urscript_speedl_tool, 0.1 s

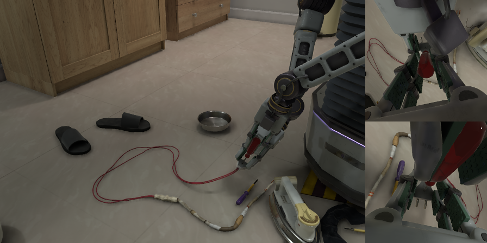R 191 652 900, -69 59 -41, -69 -37 62, 33. L 212 571 875, -31 93 19, 80 37 -47, 25. Camera 756, -1 49 87, 100 2 0

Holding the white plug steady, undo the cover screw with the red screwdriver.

speedl(in_tool([0.000, 0.000, 0.000, 0.00, 0.00, 0.00]), a=5) # right
rq_move(253) # right
speedl(in_tool([0.003, 0.002, -0.004, -0.01, 0.00, -1.62]), a=5) # left
rq_move(255) # left
